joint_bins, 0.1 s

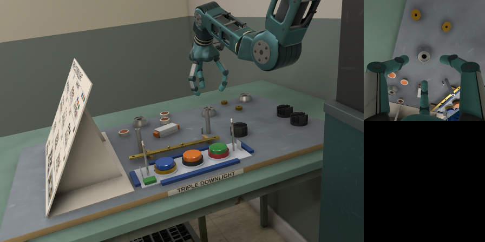R joints -21 20 95 -11 -76 -165, 525 146 934, 0 0 -100, -100 -8 0, 76, tips 0 -46 152, 40 23 152, -40 23 152. Torso joints 763. Base. Camera -470 389 1219, 92 -13 -36, -19 -98 -11

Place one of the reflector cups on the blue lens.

128 128 128 128 128 128 131 128 128 128 128 128 128 128 128 128 121 128 128 128
